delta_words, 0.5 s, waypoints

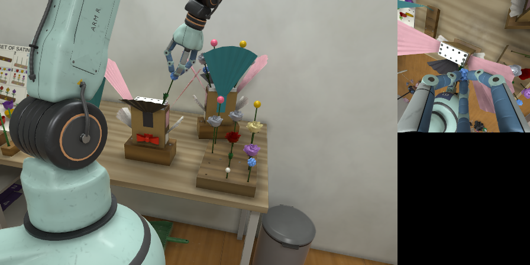R -54 273 909, -32 94 8, 88 33 -35, 13, tips 0 -14 145, 13 8 145, -12 7 145. Base. Camera 570, 3 47 88, 100 -7 0

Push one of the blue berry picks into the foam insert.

R left 5 down 14 away 1 tipnear 1 close 13t500502499i497498499m504498498 B500500500
